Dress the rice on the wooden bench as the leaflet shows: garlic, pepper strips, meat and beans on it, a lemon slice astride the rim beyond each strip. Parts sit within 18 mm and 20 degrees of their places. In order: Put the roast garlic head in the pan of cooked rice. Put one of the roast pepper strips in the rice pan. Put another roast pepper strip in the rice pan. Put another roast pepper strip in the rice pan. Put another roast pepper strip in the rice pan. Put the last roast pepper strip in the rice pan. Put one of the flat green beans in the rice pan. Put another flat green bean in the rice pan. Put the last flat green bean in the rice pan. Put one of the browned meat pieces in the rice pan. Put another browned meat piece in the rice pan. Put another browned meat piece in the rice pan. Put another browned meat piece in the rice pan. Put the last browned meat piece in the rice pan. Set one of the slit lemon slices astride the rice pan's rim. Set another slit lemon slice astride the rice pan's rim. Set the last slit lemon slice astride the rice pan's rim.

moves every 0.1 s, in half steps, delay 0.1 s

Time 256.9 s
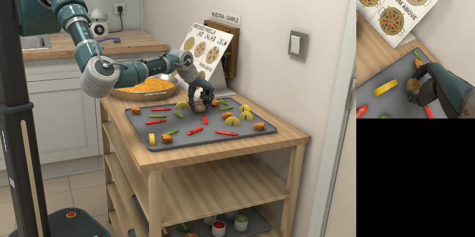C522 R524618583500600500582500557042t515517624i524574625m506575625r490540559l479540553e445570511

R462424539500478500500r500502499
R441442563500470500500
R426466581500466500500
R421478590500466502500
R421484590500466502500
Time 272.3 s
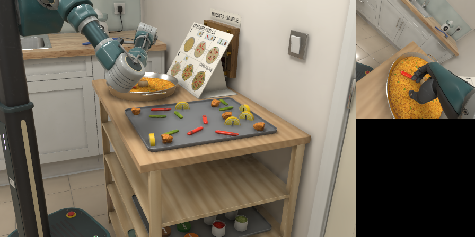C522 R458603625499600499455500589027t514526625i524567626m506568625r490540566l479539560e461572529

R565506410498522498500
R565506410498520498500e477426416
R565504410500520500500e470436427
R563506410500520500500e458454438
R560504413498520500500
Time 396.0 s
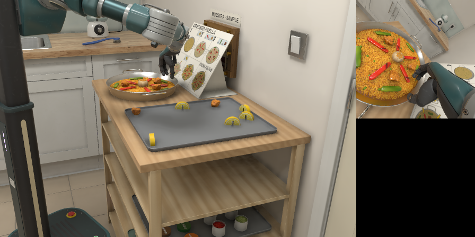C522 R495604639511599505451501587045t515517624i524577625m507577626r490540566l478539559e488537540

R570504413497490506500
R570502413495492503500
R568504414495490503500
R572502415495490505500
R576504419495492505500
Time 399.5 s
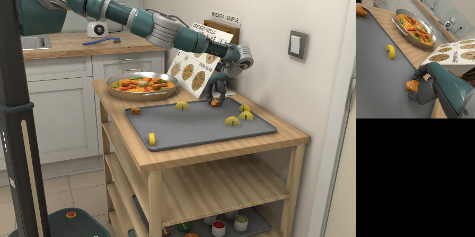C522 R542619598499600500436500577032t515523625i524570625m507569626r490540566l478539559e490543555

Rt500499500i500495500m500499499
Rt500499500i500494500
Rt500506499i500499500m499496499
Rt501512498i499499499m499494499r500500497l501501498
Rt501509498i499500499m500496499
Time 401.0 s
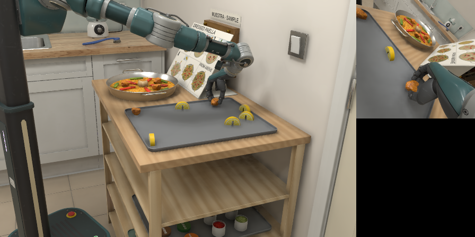C522 R542616598499600500436500577028t515524624i524567625m507567625r490541560l479541555e490542553

R456428528500478500500e502466468
R429444545500472500500
R411464559500468500500
R406476564500466500500t500507499m500496499r500501499l500500499
R406484568500464500500t500508499m500495499
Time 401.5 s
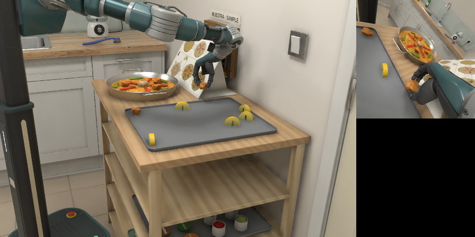C522 R527603608500600499421500562028t515524624i524567625m507567625r490541560l478541555e490536545

R408488570500466500500r499501498e507502525
R409490572502466502500i500497500l500500499
R411492573502466502500t500508498
R411496575500466502500
R413496577500466500500
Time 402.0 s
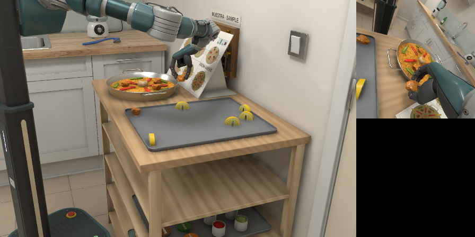C522 R505601626499600500406499535027t515524625i524567625m507567626r490542558l478541553e491537550

R413496577500466500500e505510569
R413496575502466500500i499497499r500500499e502508573
R411498575502466500500m499494497l501501499e499510581
R411500575502466500500e493516584
R413498577500466500500e488514591
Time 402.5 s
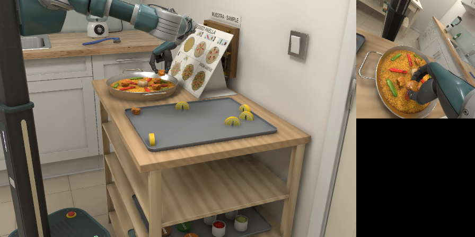C522 R484600644499600500400499506027t515524624i524566625m506566625r490542558l478541553e491540567

R413498577500466500500e483510597
R413504575500466500500e476510600
R413512573500466500500e468512601
R427530561500468500500e462520590
R450552542502474500500e464524572
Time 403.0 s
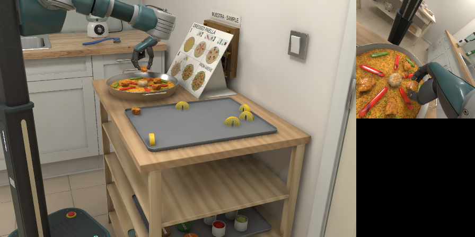C522 R463602663499600499403499477027t515524624i524566625m506566625r490542557l478542552e486543591

R473562519502482500500
R489552505
R496532499500498500500
R498514500
Rt500504500i500499500m500498500
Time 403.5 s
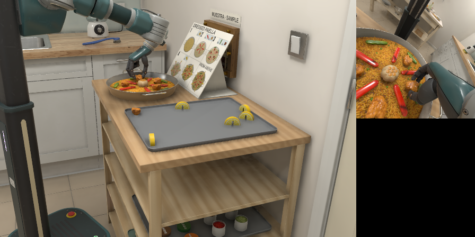C522 R458614667499600500406499466027t515524624i524566625m506566625r490542557l478542552e480548601

Rt499500500i500499500m500499500
Rt500499500i500501500m500501500
Rt500499500i500502500m500502500
Rt500499500i500503500m500502500
Rt500498500i500503500m500503500
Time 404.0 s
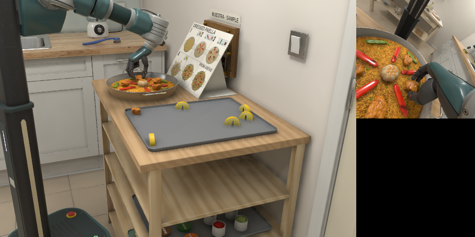C522 R458614667499600500406499466031t515522625i524568625m506568625r490542557l478542552e480549601

hold
Rt500500499i500503500m500503500r500499502l500499502
Rt500501500r500499504
Rl501498503
Rt500498500i500503500m500503500l501499503
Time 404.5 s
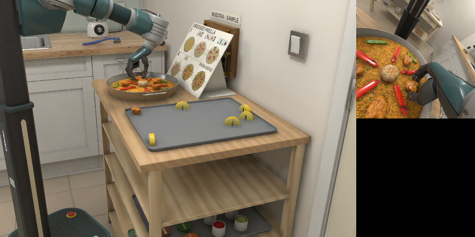C522 R458614667499600500406499466036t515521624i524572625m506572625r490541560l478540554e480548601

Rt500498500i500502500r500500502l500500502
Rr500500502l500500502
Rr500500502
Rr500500502l500500502
Rr500500502
Rr500500502
Rl501500501
hold
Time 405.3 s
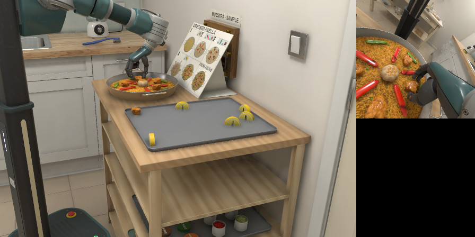C522 R458614667499600500406499466040t515519625i524574625m506575625r490541566l478540559e480548601

Rl501499501
hold
R498500500
hold
hold
R498500500
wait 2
R496480499
R497462495t500498500i500503500m500502500
R500446472500508500500t500497500m500503500
R504450442500516500500
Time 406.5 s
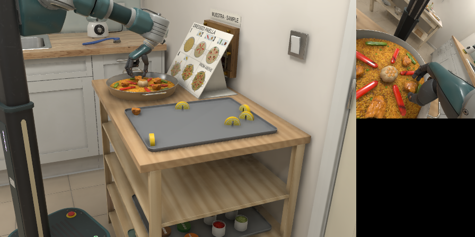C522 R458610667499600500406499466041t515519625i524575625m506575625r490541566l479539560e481547600

R506466412500522500500e541486395
R504488394500524500500
R504500383498526500500
R504504383498526500500
R504504385500526500500
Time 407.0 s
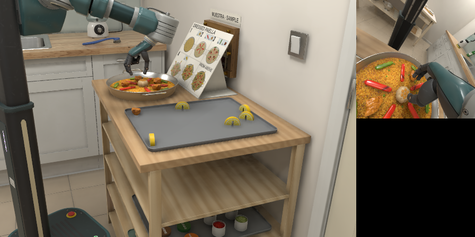C522 R460604646499600500401499484046t515516625i524577625m506578625r490541566l479539560e489545574

R504504385500526500500
R504504383500526500500e488468367
R504504383498526500500e481456370
R504504383498526500500
R504504383498526502500
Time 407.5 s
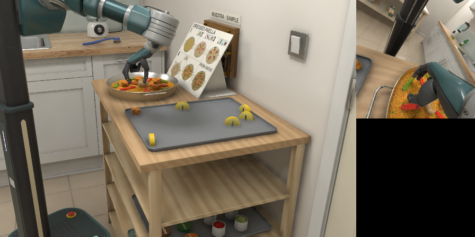C522 R462605617499600500400499507046t515516625i524577625m506578625r490541566l479539560e488538541

R504502383500526500500
R504502385500526500500
R503502389500526500500
R504504398500524500500
R503502418498518500500
